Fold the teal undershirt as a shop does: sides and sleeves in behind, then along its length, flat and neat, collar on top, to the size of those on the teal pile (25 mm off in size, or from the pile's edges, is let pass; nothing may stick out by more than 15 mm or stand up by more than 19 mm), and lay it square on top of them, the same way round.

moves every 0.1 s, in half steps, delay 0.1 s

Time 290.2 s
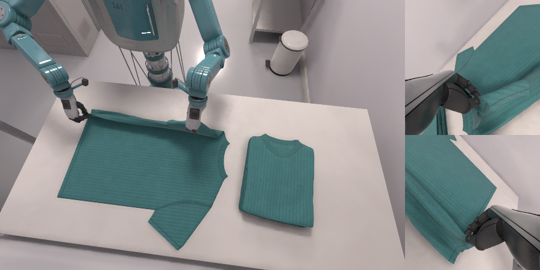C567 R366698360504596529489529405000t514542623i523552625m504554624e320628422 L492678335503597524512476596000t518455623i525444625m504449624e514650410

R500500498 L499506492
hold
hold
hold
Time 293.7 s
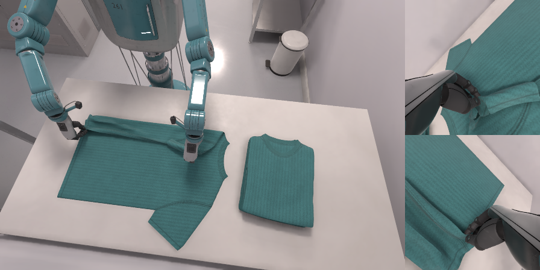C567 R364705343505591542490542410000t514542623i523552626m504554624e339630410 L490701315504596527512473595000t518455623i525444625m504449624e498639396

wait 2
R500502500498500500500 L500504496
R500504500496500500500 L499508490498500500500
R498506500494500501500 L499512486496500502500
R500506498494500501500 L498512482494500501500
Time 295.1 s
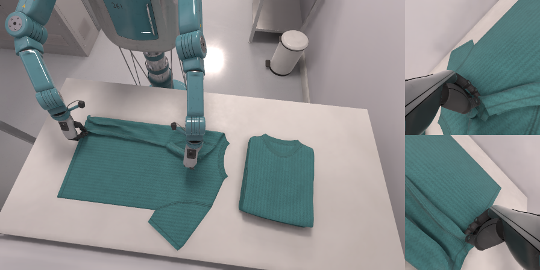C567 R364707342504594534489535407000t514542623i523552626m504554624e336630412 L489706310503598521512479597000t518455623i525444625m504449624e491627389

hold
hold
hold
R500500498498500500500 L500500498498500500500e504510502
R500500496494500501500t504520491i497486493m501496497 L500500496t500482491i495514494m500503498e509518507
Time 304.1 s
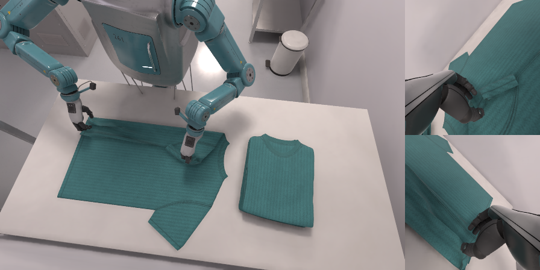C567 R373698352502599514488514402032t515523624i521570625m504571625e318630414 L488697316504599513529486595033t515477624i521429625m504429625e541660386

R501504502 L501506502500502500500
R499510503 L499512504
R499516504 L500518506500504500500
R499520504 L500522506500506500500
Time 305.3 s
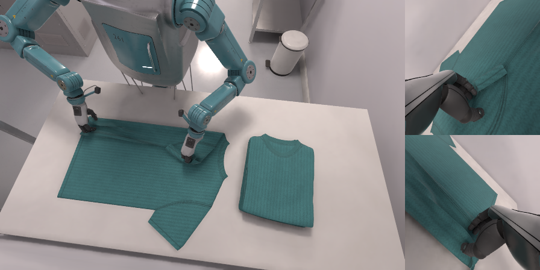C567 R372708354502599514488514402032t515523624i521570625m504571625e320634416 L488708320505599513538486592033t515477624i521429625m504429625e542660390

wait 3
Li500501501
R501500502 L501502502
hold
hold
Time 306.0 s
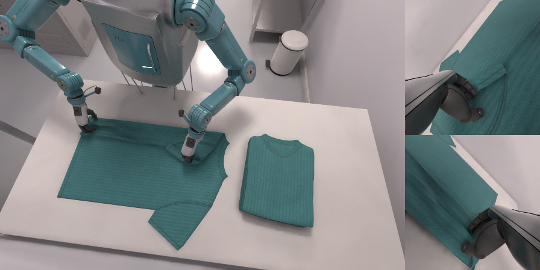C567 R372708354502599514488514402032t515523624i521570625m504570625e320635416 L488708320505599513538486592033t515477624i521430626m504429625e542660391

L500500500
hold
Li500500499
R501500497 L499500496
R500500494 L497500491
R499500492 L495500485
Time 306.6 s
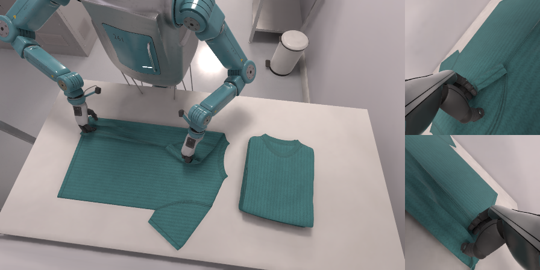C567 R372708353502599514488514402032t515523624i521570625m504570625e320635415 L488708319505599513538486592032t515477624i521430625m504429625e541660390

R499500490 L492500484
R498500488 L491500480
R497500486 L492500477i499499500
R500500487 L492500475
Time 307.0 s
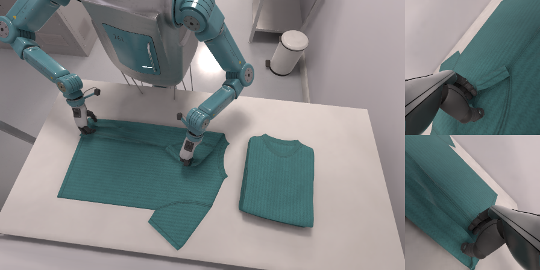C567 R372708351502599514488514402032t515523624i521570625m504570625e320635414 L486708315505599513538486592032t515477624i521430625m504429625e539661386

R500500487 L490500478
R500500487 L490500478i500499501
R498500488 L494500481
R499500492 L495500485i501499501
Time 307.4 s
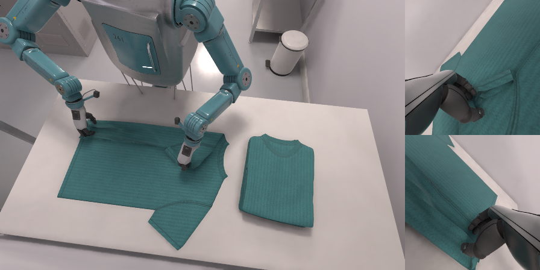C567 R372708348502599514489514402032t515523624i521570625m504570625e321635412 L484708311505599513538486592033t515477624i520430626m504429625e537662382

R498500494 L496500489
R499500496
L499500498i500500499
L499500498
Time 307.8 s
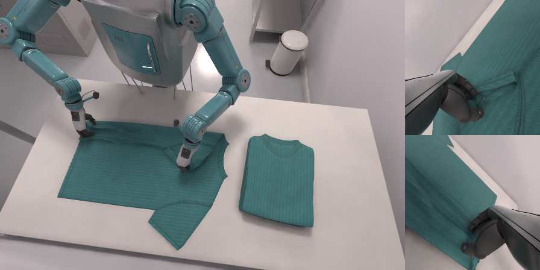C567 R372708347502599514489514402032t515523624i521570625m504570625e321635412 L484708309505599513538486592033t515477624i521429626m504429625e536662381

hold
hold
R501500502 L500500500496500501500
L501502502492500503500
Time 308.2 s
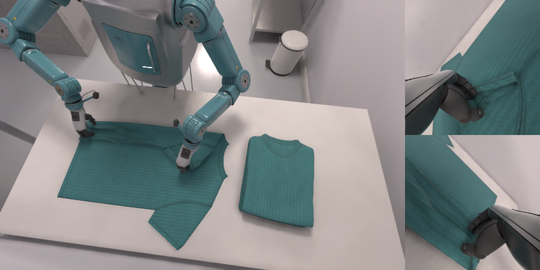C567 R372708348502599514489514402032t515523624i521570625m504570625e321635412 L484708309505599512538487592033t515477624i521429625m504429625e536662381

R499500504 L501504502487500505500
R500502506 L500504500485500507500
R500502506 L499502498484500508500
R500500506 L498502494485500505500
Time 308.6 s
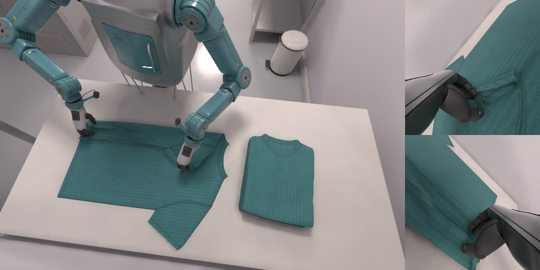C567 R372708349502599514488514402032t515523624i521570625m504570625e321635413 L483708308500600502538498592033t515477624i521430625m504429625e537663387

R501500508 L497502491491500503500
R503500508 L495500487
R502500506 L494500481
R500500506 L490500478
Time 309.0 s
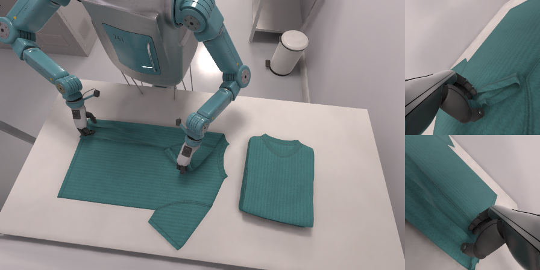C567 R372708350502599514488514402032t515523624i521570625m504570625e321635414 L482709305499600498538503592033t515477624i521429625m504429625e536663386

R501500508 L490500476
R501500508 L491500473
R502500506 L491500473
R501502504e497494497 L491500473
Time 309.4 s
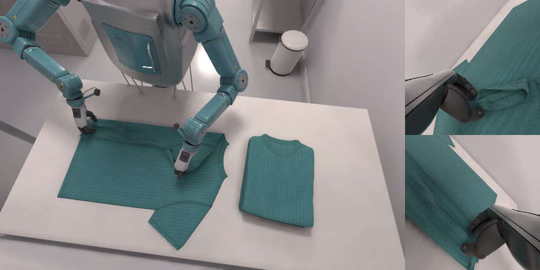C567 R372708351502599514488514402032t515523624i521570625m504570625e320635415 L480709300499600498538502592033t515477624i521429625m504429625e533664381

R499502504 L492500477
R499500503 L494498483
L497500491
R501500502
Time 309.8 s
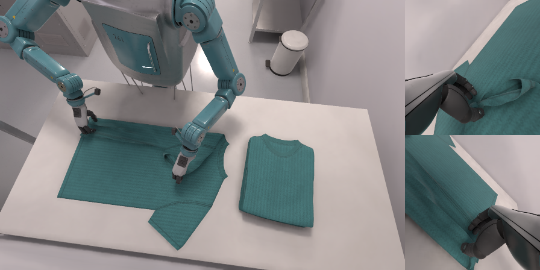C567 R372708352502599514488514402032t515523624i521570625m504570625e320634414 L479709296499600498538502592033t515477624i521429625m504429625e531664378

hold
hold
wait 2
R500500500494500502500 L499500498
R500500500488500502500 L498498494
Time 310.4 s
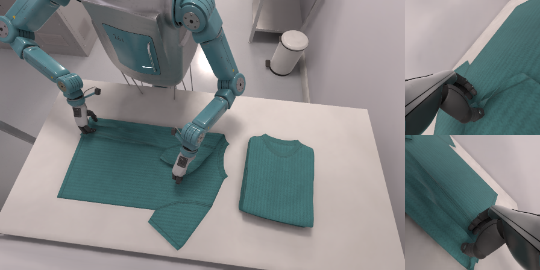C567 R372708352501599512488513401032t515523624i521570625m504570625e320634415 L479709296499600498538503592033t515477624i521429625m504429625e531664378

R503500501484500501500 L497498491
R503500501479500501500 L496500489
R504500499482500502500 L497500486
R505500496488500502500 L497498484
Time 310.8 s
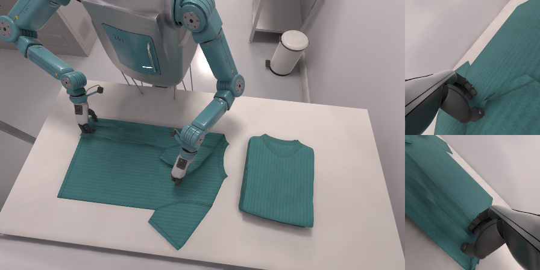C567 R373708352500600499488499401032t515523624i521570625m504570625e320637419 L478708294499600498538503592033t515477624i521429625m504429625e530664376

R504500488494500500500 L496498482
R502500480 L496500482
R502500474 L495500480
R502500468 L497500480
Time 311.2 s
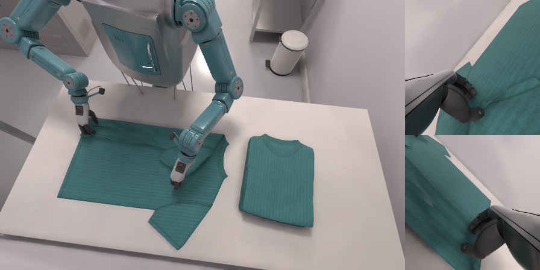C567 R373708348500600497488497401032t515523624i521570625m504570625e321638417 L477708290499600498538502592033t515477624i521429625m504429625e528664373

R502500461 L497498478
R500500458 L497498480
R499500454 L499498479
R501500453e514494468 L500500481
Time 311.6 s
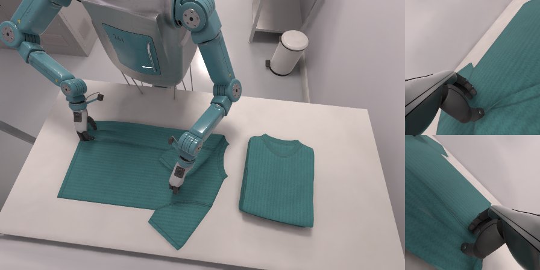C567 R373708339500600497488497401032t515523624i521570625m504570625e323638412 L477708286499600498538502592033t515477624i521429625m504429625e526664369

R500500456 L499500484
R498498458 L499500485
R501500466 L500500487
R501498472 L499500490
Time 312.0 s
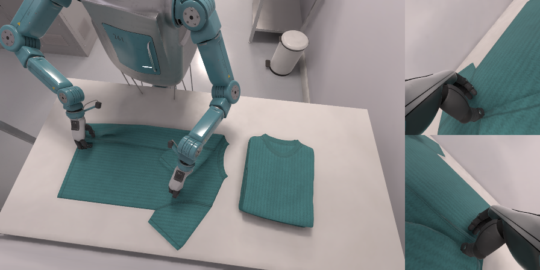C567 R373708331500600497488497401032t515523624i521570625m504570625e326637407 L477708282499600498538502592033t515477624i521429625m504429625e524663367

R499500484
R498500494 L499498498
hold
hold
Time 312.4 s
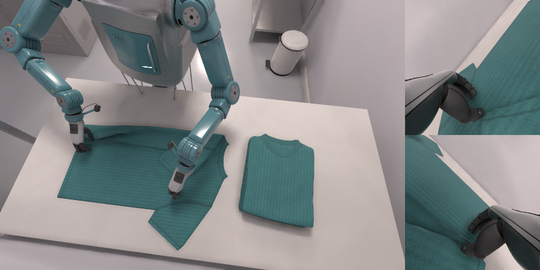C567 R373708328500600497488497401032t515523624i521570625m504570625e327637404 L476708282499600498538502592033t515477624i521429625m504429625e524663366

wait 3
R501500504 L502488506
R501500508 L503474509
R499500511 L505468515
R499500511 L507468521498500501500
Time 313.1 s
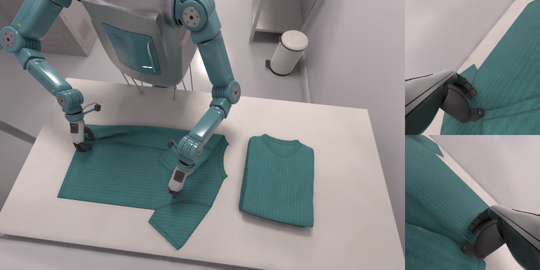C567 R373708329500600497488497401032t515523624i521570625m504570625e327638405 L477704283499600497538503592033t515477624i521429625m504429625e526662367

R498500513 L509474527500498500500
R499500517 L512482534
R500500519 L517488543502496499500
R500500519 L522490552502494499500
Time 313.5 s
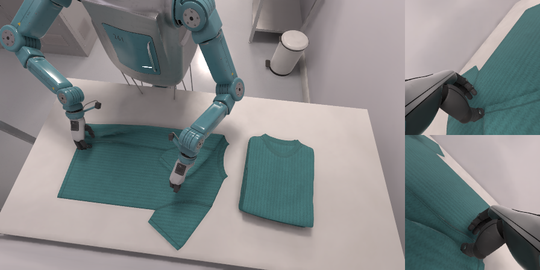C567 R373708332500600497488497401032t515523624i521570625m504570625e325638408 L479699289499600497537503593033t515477624i521429625m504429625e531662372

R499500522 L525492561502492499500
R500500523 L530494568502492499500
R500500523 L531494572504494499500
R500500523 L529496573504494499500
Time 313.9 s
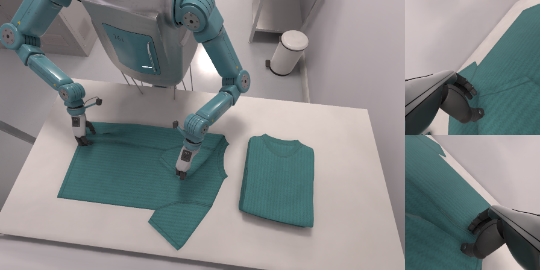C567 R373708337500600497488497401032t515523624i521570625m504570625e324638411 L485697303499600498532502595033t515477624i521429625m504429625e539661384

R500502523e491496510 L528500569504492499500
R500502523 L524502566506490498500
R499500522 L521504561508490499500
R499500522 L519506557510490499500
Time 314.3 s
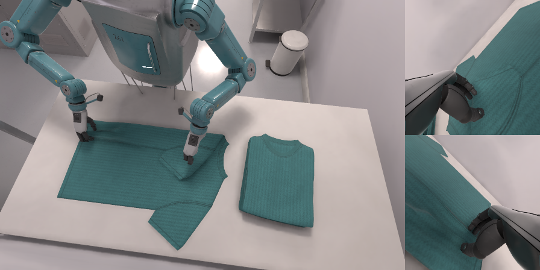C567 R373708342500600496488497401032t515523624i521570625m504570625e322638414 L491697317500600501526499596033t515477624i521429625m504429625e544659396

R499500522 L518508553509490497500
R499500522 L515510550509490497500
R500500519 L514512546508490499500
R499502517 L512512542508490499500
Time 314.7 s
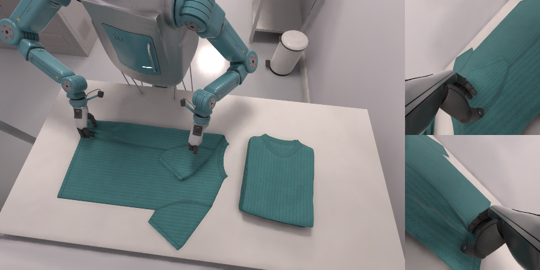C567 R373708347500600497488497401032t515523624i521570625m504570625e321638417 L495699329501600508519492598033t515477624i521429625m504429625e545658405

R499502515 L510510537508492497500
R500500513 L508510531506494498500
R499500511 L506510523504494499500
R501500508i501500500 L505508520504496499500
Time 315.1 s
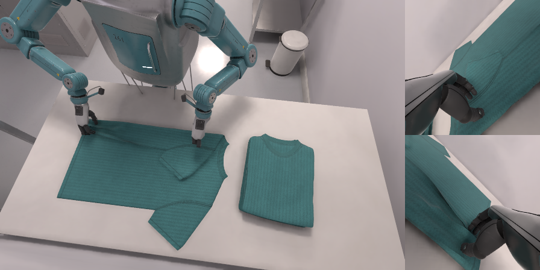C567 R373708350500600497488497401032t515523624i521570625m504570625e320638419 L497701336502599512513488598033t515477624i521429625m504429625e545657411

L502506512
R501500502 L501502504502498499500
hold
Rt500504500i499497500m500498500
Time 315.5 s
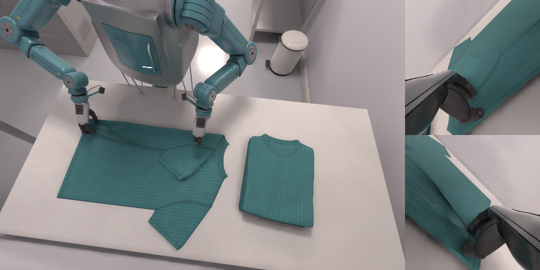C567 R373708351500600497488497401032t515523624i522570625m504570625e320638419 L498702338502599514511486598033t515477624i521429625m504429625e544657412

Rt500507499i499496499
R497492499i499496499m500497499
R497484499503500501500t500503500
R495476498t500500501m500499500
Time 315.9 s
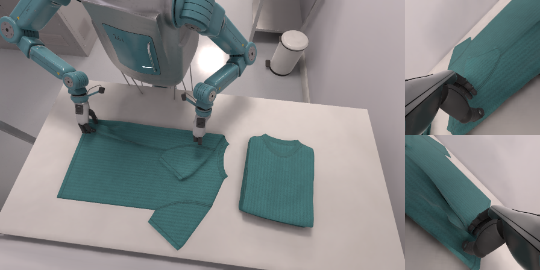C567 R373707350500600497488497401023t515529623i521567624m504568625e320637419 L498702338502599514511486598033t515477624i521429625m504429625e544657412

R492470494504500499500t500498501i500500501
R489470493504500499500
R484472491t500495501i501504501m500503501
R477478489502500499500m500503500
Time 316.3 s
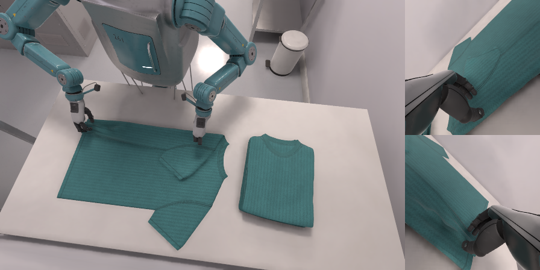C567 R371701350500600499488499401024t515528624i521567625m504568625e318634419 L498702338502599514511486598033t515477624i521429625m504429625e544657412

R471482489i500503500e486472503
R471488491e489476504
R476490491
R485494494
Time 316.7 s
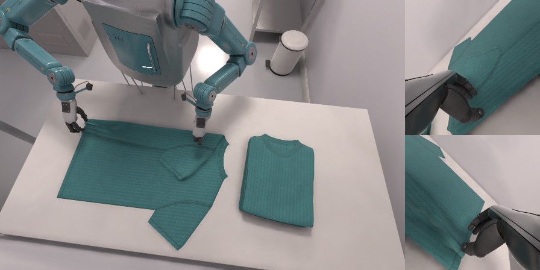C567 R365697347500600500488500401032t515524625i521570625m504570625e315628420 L498702338502599514511486598033t515477624i521429625m504429625e544657412

hold
hold
hold
R502506499t500508499i500494500m500495500 L499502498498500501500t500495500i500504500m500505500
R506510498t500513499i500489500m500489500 L501506497496500501500t500489500i500510500m500511500
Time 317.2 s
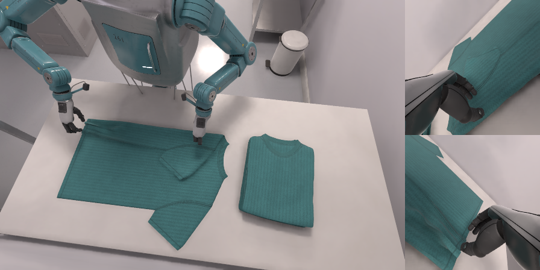C567 R364697347500600500488500401031t515524625i521570625m504570625e315628420 L497702338502599514511486598033t515477624i521429625m504429625e544657413

R507514496t500507499i500488500m500489500 L501508497494500502500t500488500i500511500m500512500
R509518495t500504500i500494500m500495500 L503510497494500500500t500498500i500503500m500501500
R510522492t500503500i500497500m500496500 L502512495494500500500t501492498i500504499m500502499
R510522492t500502500 L501512496492500501500t500499500i500501500m500502500
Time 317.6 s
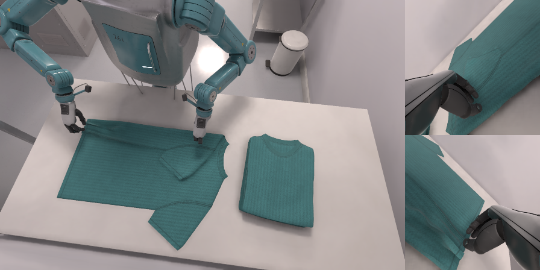C567 R365700346500600500488500401011t515533624i521559626m504560625e316630419 L498703337501599510511490599013t515467624i521439625m504440625e544657414

R511524494t500501500i500497500m500499500 L501512496492500501500t500497500i500503500m500504500
R511522494t500506498i500495498m500498499 L502514495492500501500t500501501m500501501
R510522492t500501500i500499499m500499500 L502512495492500501500t501491497i500506498m500502499
R510520492t500504499i500498499m500498500 L501510496492500501500t500499500i500501500m500501500
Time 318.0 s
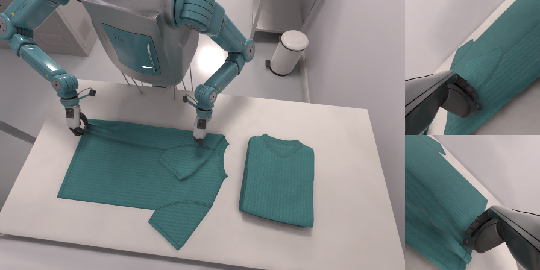C567 R368705344500600500488500401003t515537623i521555625m504557625e319634416 L498706336501600504511496599008t515464624i521441625m504441625e543657418

R507516496t501506498i500496499m500498499 L501508497494500500500t500497499i500501500m500502499
R506510498m500498499 L501506497496500501500t500493498i500504499m500503499
R504506499t499497501i500504501m500501500 L501504497t499503501i500499501m500500501
Rt499495502m500502501 Lt500501500i500499500m501500500
